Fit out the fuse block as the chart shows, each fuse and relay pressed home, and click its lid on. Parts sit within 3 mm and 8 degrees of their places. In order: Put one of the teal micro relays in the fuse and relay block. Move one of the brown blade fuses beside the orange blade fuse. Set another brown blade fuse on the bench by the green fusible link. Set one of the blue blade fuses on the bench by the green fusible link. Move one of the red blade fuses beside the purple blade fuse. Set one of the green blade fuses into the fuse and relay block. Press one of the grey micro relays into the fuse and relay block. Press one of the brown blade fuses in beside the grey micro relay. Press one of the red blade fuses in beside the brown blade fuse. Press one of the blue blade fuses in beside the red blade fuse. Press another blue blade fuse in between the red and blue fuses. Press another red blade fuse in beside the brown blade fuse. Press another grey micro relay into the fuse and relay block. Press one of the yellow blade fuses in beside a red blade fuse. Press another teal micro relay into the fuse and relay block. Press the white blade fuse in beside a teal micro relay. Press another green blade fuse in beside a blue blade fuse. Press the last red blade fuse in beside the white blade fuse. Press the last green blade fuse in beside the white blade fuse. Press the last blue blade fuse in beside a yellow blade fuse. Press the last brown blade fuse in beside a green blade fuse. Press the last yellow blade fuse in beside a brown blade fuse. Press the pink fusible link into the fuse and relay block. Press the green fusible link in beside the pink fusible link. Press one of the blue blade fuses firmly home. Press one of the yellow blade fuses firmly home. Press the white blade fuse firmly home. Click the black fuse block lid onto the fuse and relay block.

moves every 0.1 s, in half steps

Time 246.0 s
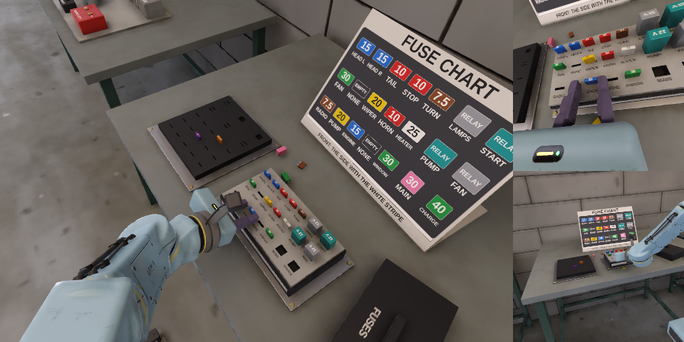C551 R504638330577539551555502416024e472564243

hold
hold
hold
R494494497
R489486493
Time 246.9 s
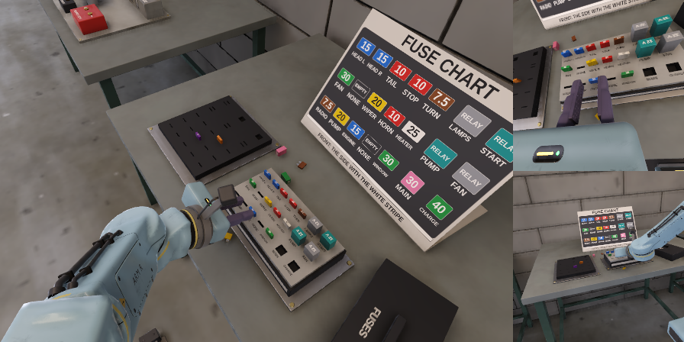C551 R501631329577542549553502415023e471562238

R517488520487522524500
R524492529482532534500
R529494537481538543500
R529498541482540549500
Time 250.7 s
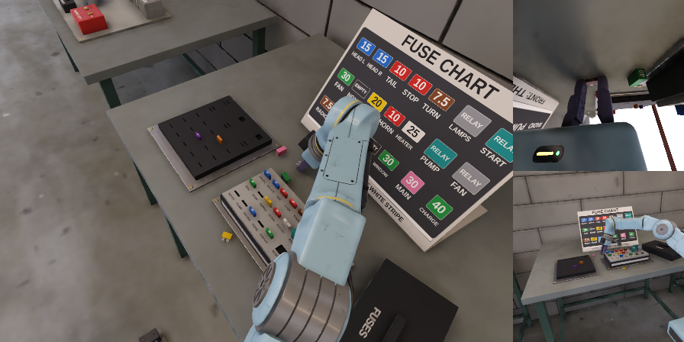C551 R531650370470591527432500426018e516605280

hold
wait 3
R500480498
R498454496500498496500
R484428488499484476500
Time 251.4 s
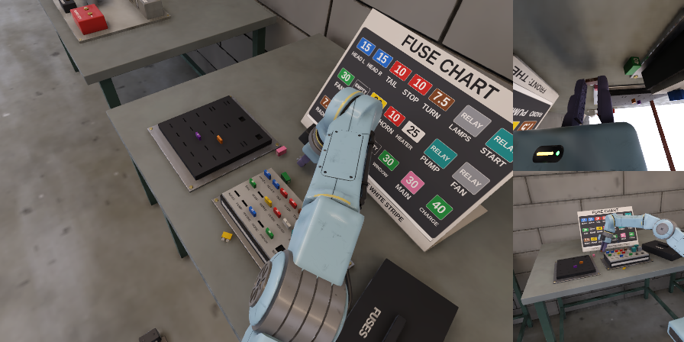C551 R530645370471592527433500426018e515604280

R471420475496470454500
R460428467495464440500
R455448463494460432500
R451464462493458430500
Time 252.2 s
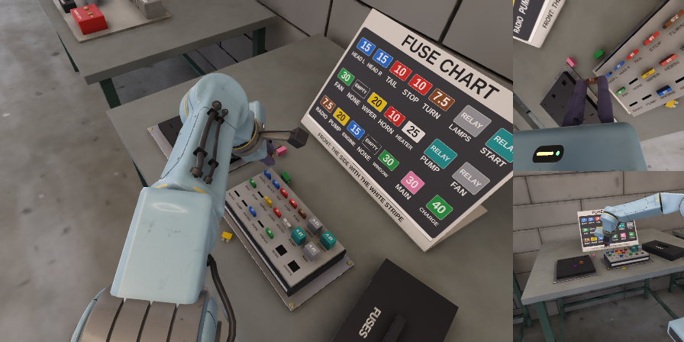C551 R511626354550582526507526404018e482573261

R449498460496458432500
R449504460494460434500
R453512465494462438500
R458524469495468446500
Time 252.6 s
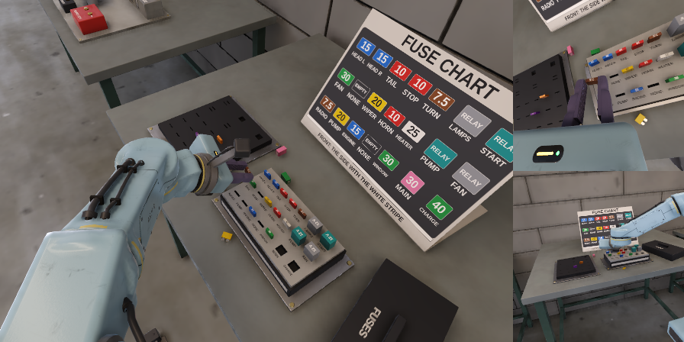C551 R501627346572556541542512410018e470567250

R463536474497474456500
R476536485499484474500
R491526493501494490500
R500514500
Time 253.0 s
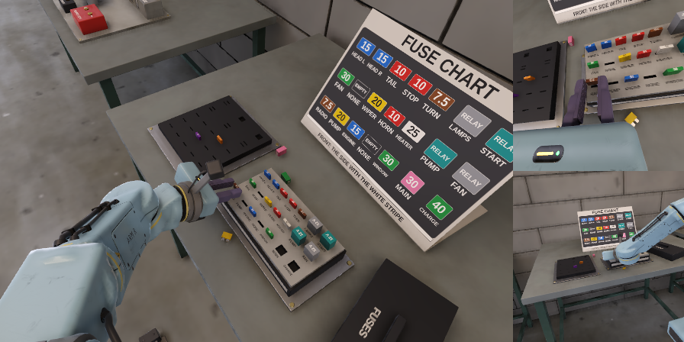C551 R496634342576541550554501416018e466567250

hold
R500500500
hold
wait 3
R500502500501498496500
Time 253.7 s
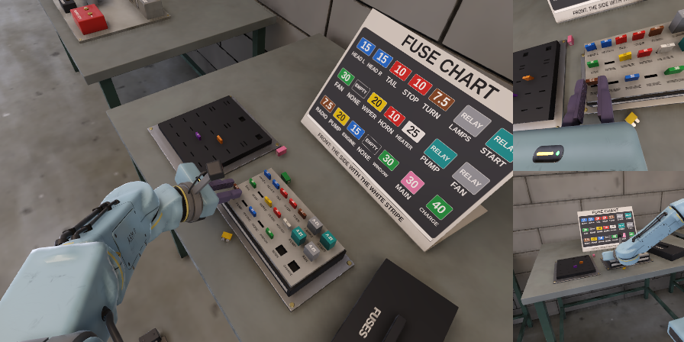C551 R496634342576541550554501416018e466567250

R500504502503498494500
R500506502
R500506500
R502510500
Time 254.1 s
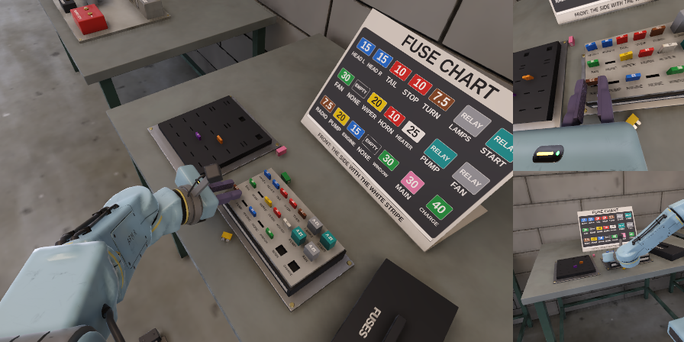C551 R496635343577538551555501417018e465567251

R502514500
R502518500
R502522500
hold
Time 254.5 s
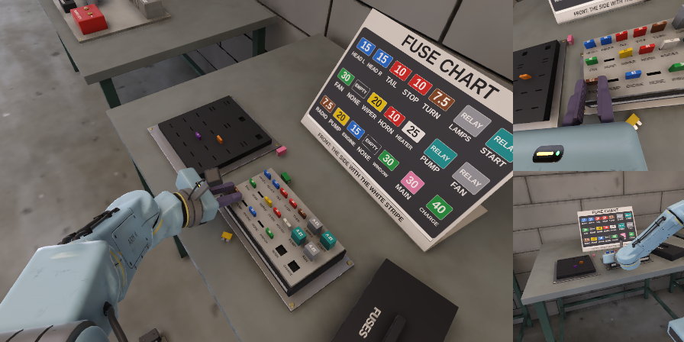C551 R496637342577537552555501417018e465568252

hold
hold
R502508500498500500500
R502502498500500500510
R502500498500500502505
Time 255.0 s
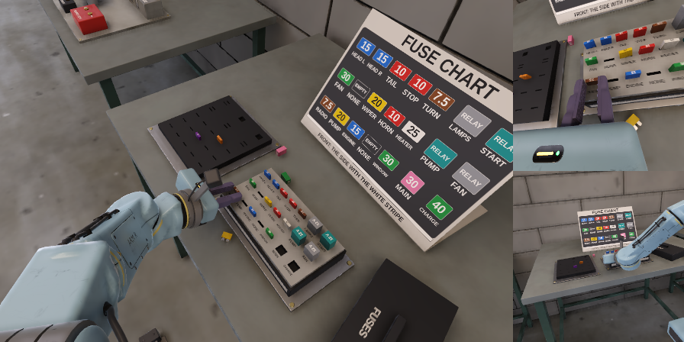C551 R496637342577536552555502417022e465568252

hold
hold
hold
hold
R496494497
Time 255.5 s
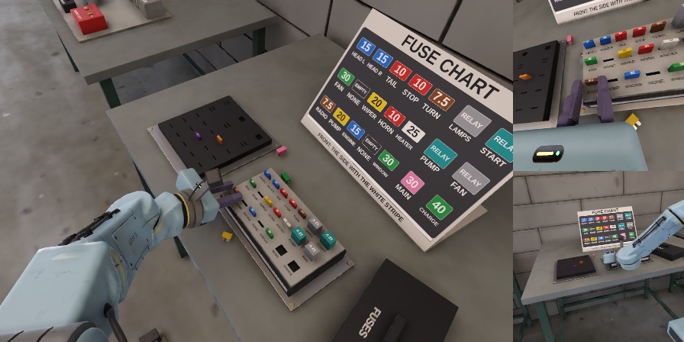C551 R496637342577537552555502417023e465568252

R489486491
R487472490
R487460492
R491454489496496502500
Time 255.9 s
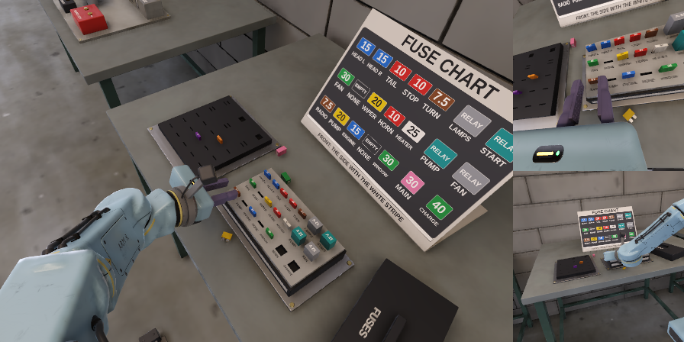C551 R494631340577537552555502417023e465566247

R494450485493488505500
R498452466483472512500
R496456448474458517500
R493466444474456519500
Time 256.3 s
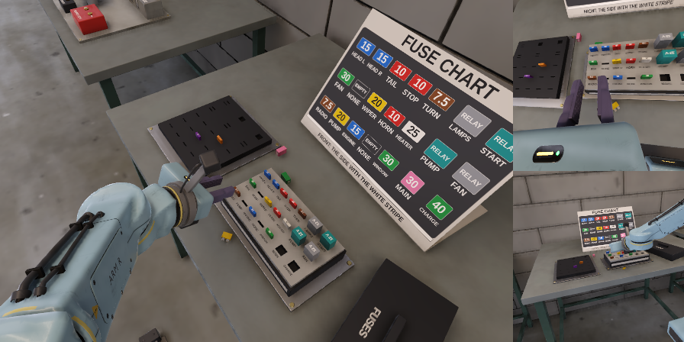C551 R493622335566547559567498426023e468560229

R490482453478462517500
R493492461480468515500
R495498462482470514500
R496500464484472514500
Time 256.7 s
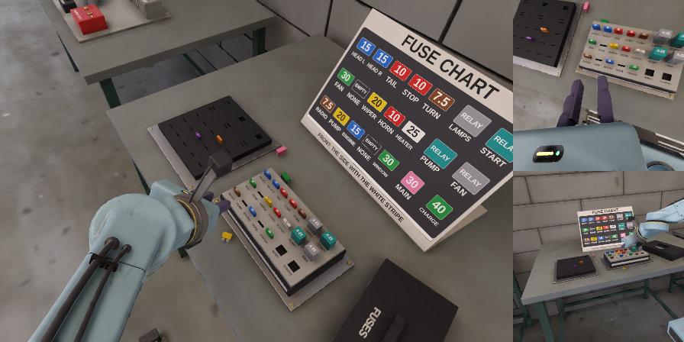C551 R491618325542564565585497448023e470558213

R494502468485476512500
R495510472487478510500
R495514474489480509500
R496516484
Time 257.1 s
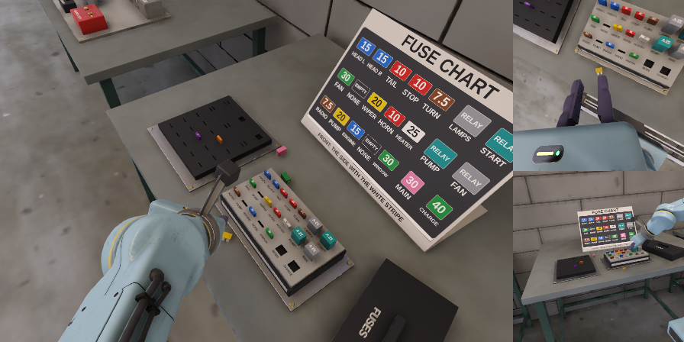C551 R490620317523573564594501466023e471558207

R497518494496496502500
R500514498
R500506500
hold
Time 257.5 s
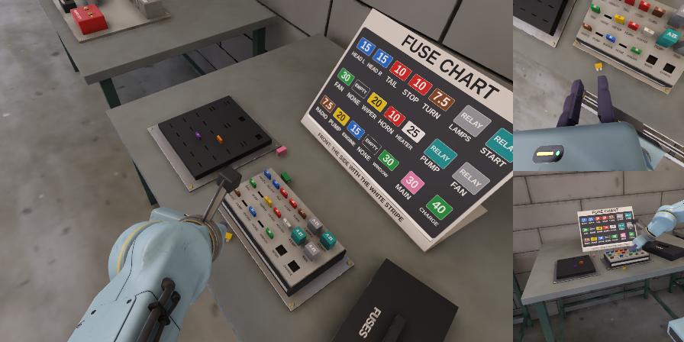C551 R489622316521575563595501468023e471558207

hold
hold
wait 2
R503524508
R506550517
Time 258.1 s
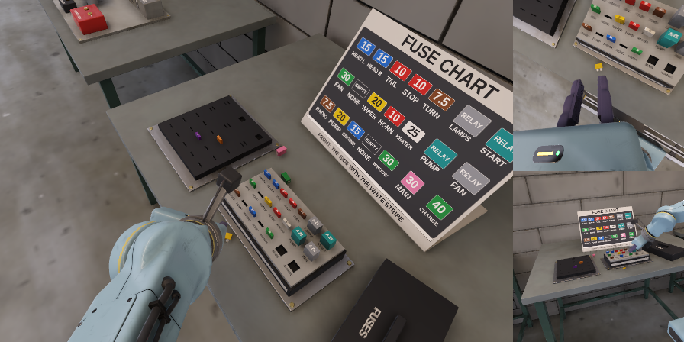C551 R489623317521574563595501468023e471558208

R509560523
R509556521502502500500
R507556521
R507558521
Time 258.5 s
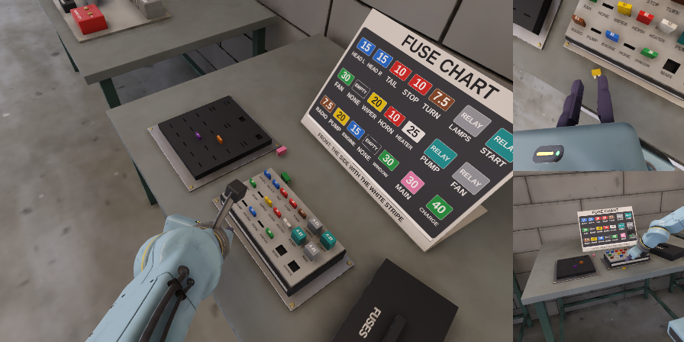C551 R491635321521574563594501467023e471558219

R509558523
R506556519e489510554
R503542512e483508540
R500526504e483504526
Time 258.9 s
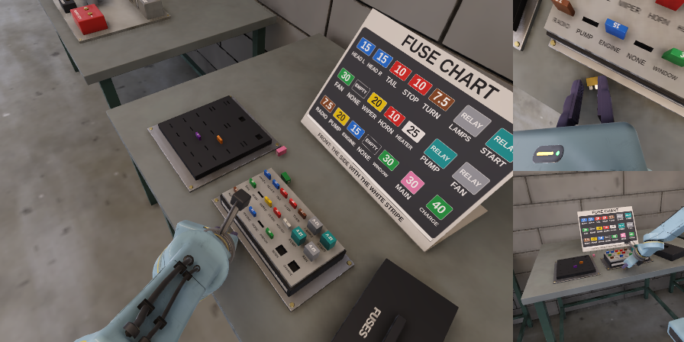C551 R493647326521574563594501467023e469560230

R502514500e489502511
R500508500e493502507
R498508500e495502507
R498508500498500502493e495502507
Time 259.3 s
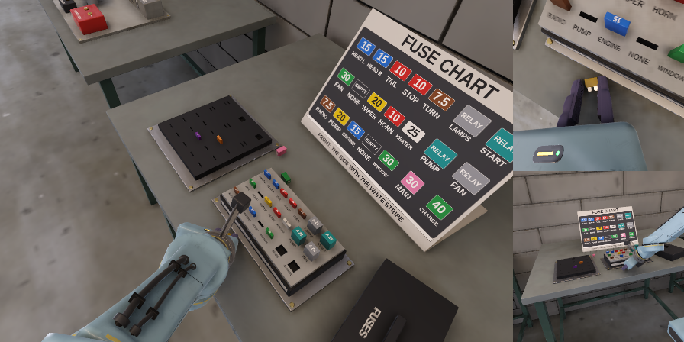C551 R493650326522574564594501467023e468560231

Re497504506
R496510500
R496510500498500500495
hold
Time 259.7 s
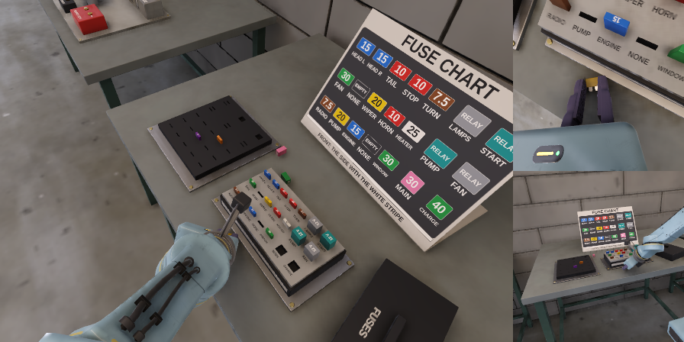C551 R493650326521574564594502467018e467560231

hold
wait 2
R500500500500500500500
hold
hold
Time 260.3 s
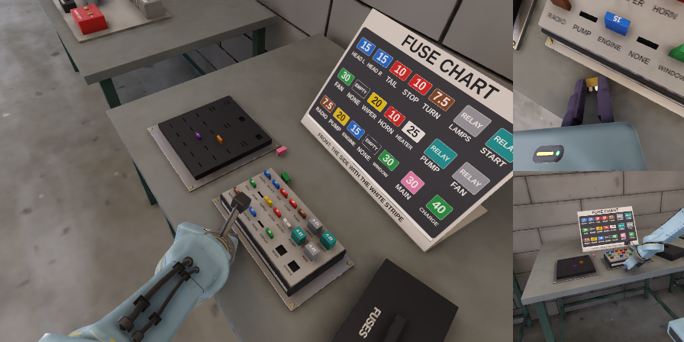C551 R493650326521574564594502467018e467560231

hold
R500502502500500500510
R500506500498500500506
R498508500
hold
